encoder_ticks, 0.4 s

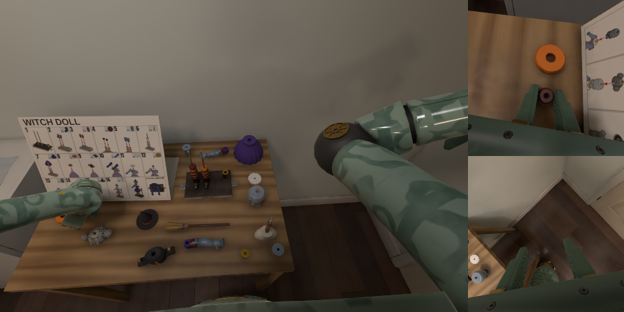R joints 69 -12 59 128 10 -162 -173, 354 -476 374, 28 -18 -94, -51 -86 1, 52. L joints 56 52 -100 77 59 -80 -22, 416 492 16, 10 57 -81, 99 -17 1, 24. Torso joints 390. Base. Head -3 52. Camera 123 -4 680, 61 -4 -79, -6 -100 0
2834,1913,2718,3503,2166,207,77,52,2681,2636,915,2926,2715,1137,1801,24,390,0,0,2048,2011,2640

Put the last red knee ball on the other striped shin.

2834,1913,2718,3503,2166,207,77,52,2699,2662,923,2977,2733,1096,1809,0,390,0,0,2048,2010,2640
